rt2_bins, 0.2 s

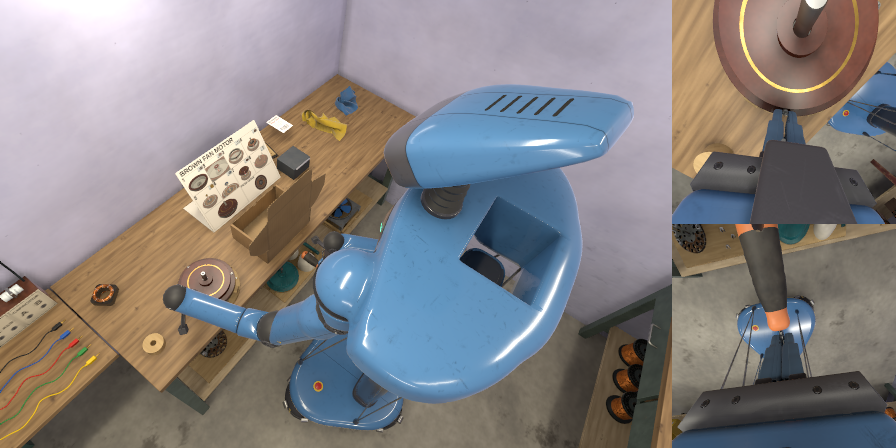R 280 -98 69, 0 0 -100, 0 -100 0, 5. L 559 313 78, 12 -21 -97, -87 -49 0, 8. Base. Camera -8 502 1380, 25 -51 -83, -80 -58 11

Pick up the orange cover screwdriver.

0 128 128 128 128 128 128 255 127 129 132 128 128 128 255 128 128 128
